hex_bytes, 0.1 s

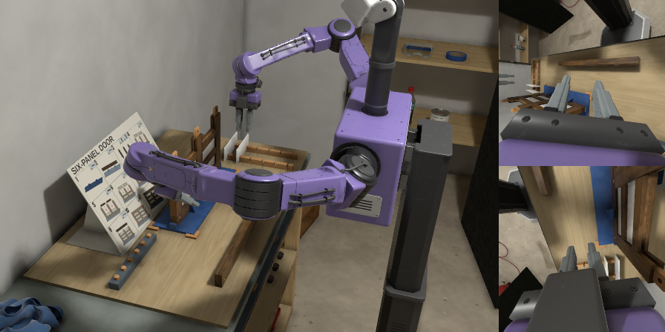R 6 826 1724, -2 99 -10, -96 1 29, 22. L -115 802 1261, 56 70 45, -32 68 -66, 40. Base. Camera 1924, 1 49 87, 100 -3 0

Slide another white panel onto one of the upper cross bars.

6B97E683A7FB8357FFC34800800800800800800932800800800
